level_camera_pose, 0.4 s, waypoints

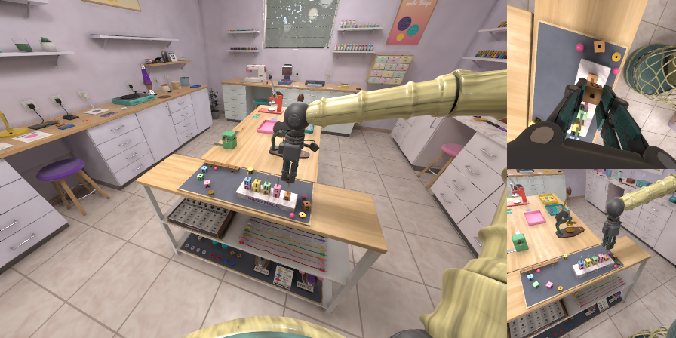R 141 408 525, 1 100 0, -36 0 -93, 27. Base. Head -12 36. Camera 578, 0 59 81, 100 0 0
R535602381501600500464500407027 B500500500 E500500

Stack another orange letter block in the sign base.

R535615381501600499465499406000 E502500
